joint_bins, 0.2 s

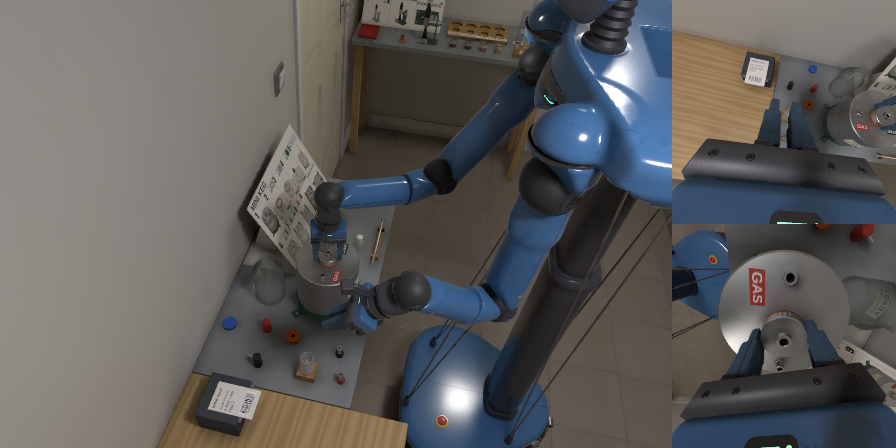R joints -34 32 70 0 -102 108, 530 88 214, 0 0 -100, 96 28 0, 56. L joints 39 -3 136 26 -94 153, 452 389 362, 71 1 -71, 2 -100 0, 15. Torso joints 831. Base. Camera 316 1017 1355, 14 -67 -73, -97 -23 2

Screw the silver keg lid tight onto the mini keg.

128 128 128 128 128 207 127 128 128 128 128 128 128 39 128 128 128 128
